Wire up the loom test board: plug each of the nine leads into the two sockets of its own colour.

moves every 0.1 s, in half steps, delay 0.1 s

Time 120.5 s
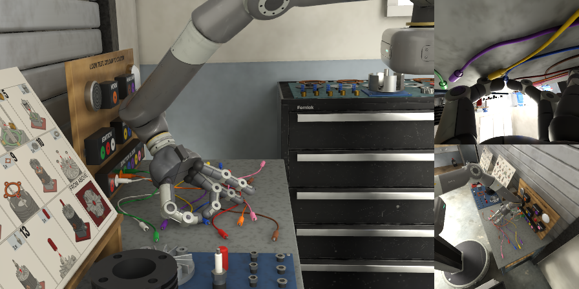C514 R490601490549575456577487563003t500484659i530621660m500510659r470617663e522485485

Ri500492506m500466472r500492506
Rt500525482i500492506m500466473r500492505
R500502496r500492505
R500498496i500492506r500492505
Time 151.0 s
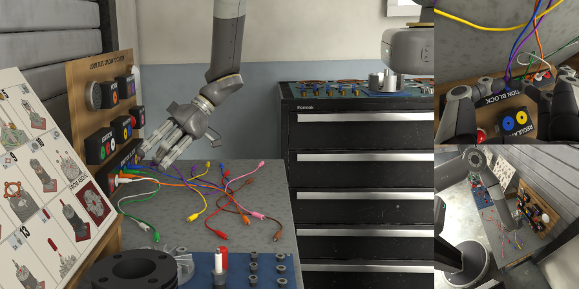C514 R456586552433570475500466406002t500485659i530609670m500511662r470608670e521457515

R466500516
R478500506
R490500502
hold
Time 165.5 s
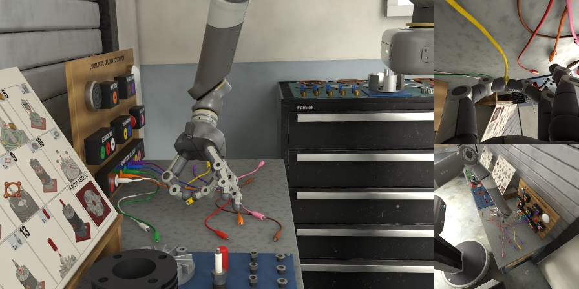C514 R483590497485574435590483459002t500486659i530595676m500511661r470594676e523461490

R473480568486526476500
R469480584488538484500
R467480596494548496500
R467484600498556500500e499484550
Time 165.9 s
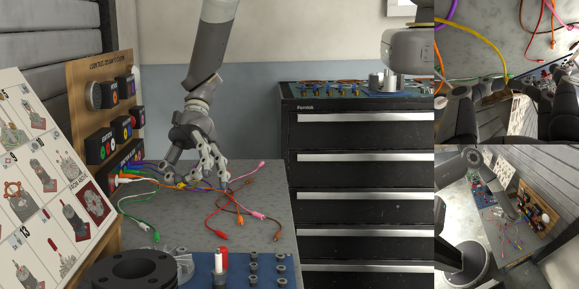C514 R476585513479571433574467442002t500486659i530595676m500511661r470594676e521459506

R465488602500560502500
R463494604500562502500
R465500602500560502500
R465506602500558502500
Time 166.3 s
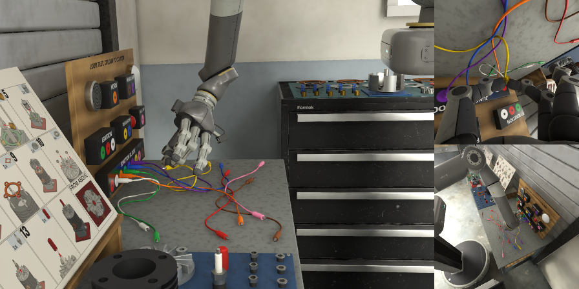C514 R468583536451570449541467415002t500486659i530595676m500511661r470594676e521456516

R463510598502554502500e498510522
R463512586502544502500e496518512
R463512570502532502500
R461510551500522500500
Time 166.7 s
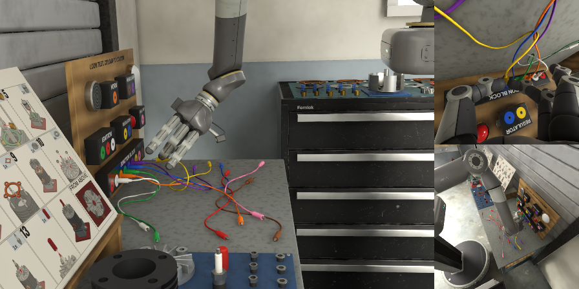C514 R460585557435570470508467406002t500486659i530595676m500511661r470594676e521459521

R462506532500514500500
R470506516
R480504504
R490500500
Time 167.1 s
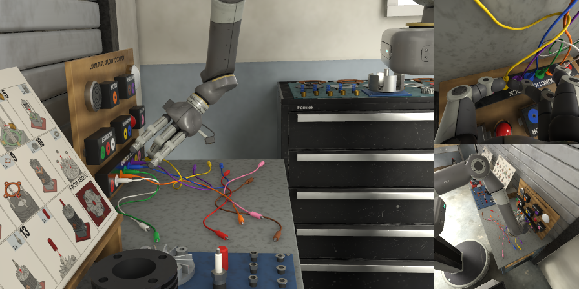C514 R452587564432570475500466406002t500486659i530595676m500511661r470594676e520462522

hold
hold
R496500502
R494500504
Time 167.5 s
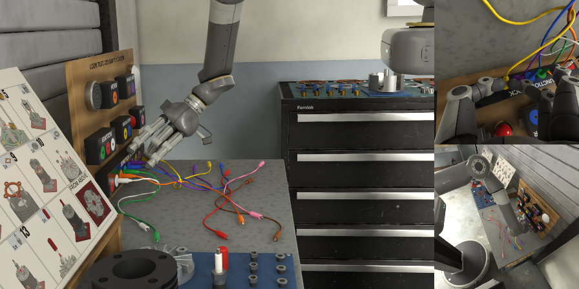C514 R451587564432569476500467406002t500486659i530595676m500511661r470594676e520462522

R492502504
R492500502
R492500502
R492500502
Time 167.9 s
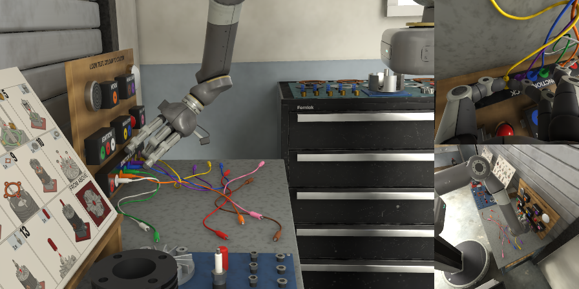C514 R449587564432569476500467406002t500486659i530595676m500511661r470594676e520463523

R494500500
R494500500
R492498498
R492498498
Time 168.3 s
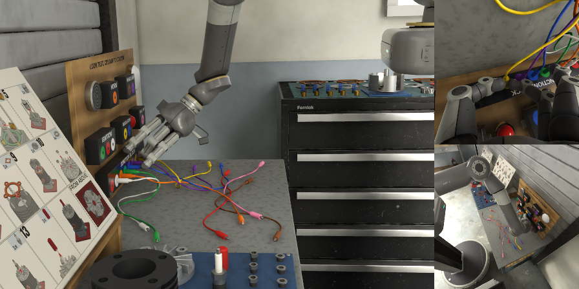C514 R449587565432570476500467406002t500486659i530595676m500511661r470594676e520463523

hold
hold
R490498498
hold
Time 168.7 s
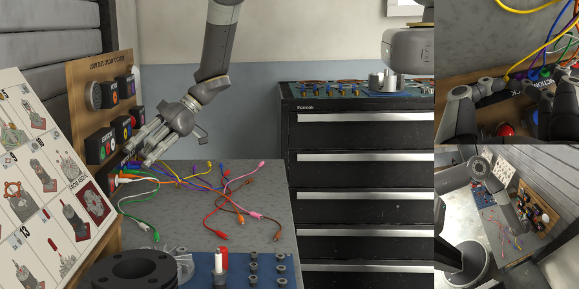C514 R449587565433570476499467406002t500486659i530595676m500511661r470594676e520463523

R490498498
R490496496
hold
hold
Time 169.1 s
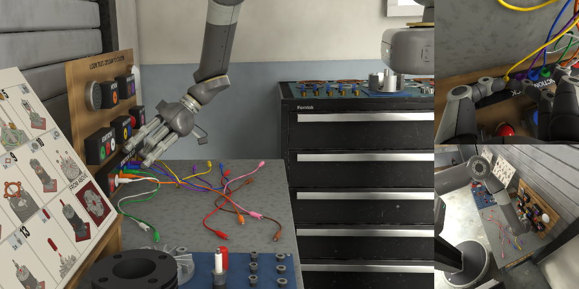C514 R448587565433570476499467406002t500486659i530595676m500511661r470594676e520463523

R492496498
R494496498t500519486m500471479
R496496498t500507496m500489494
Rt500499500m500501500
